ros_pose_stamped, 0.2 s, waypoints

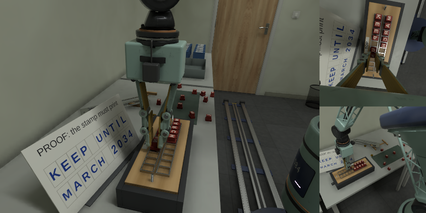R 609 197 113, 0 1 -100, -100 0 0, 18. Base. Camera 512 624 413, 18 -88 -43, -98 -21 3
pose: {position: {x: 0.6092, y: 0.1972, z: 0.1129}, orientation: {x: -0.708, y: 0.706, z: 0.002, w: 0.001}}
gripper: {position: 0.0181}
base: {forward: 0.0000, left: 0.0000, turn_left: 0.000}

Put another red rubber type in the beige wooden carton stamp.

pose: {position: {x: 0.6092, y: 0.1972, z: 0.1088}, orientation: {x: -0.708, y: 0.706, z: 0.002, w: 0.001}}
gripper: {position: 0.0088}
base: {forward: 0.0000, left: 0.0001, turn_left: 0.000}
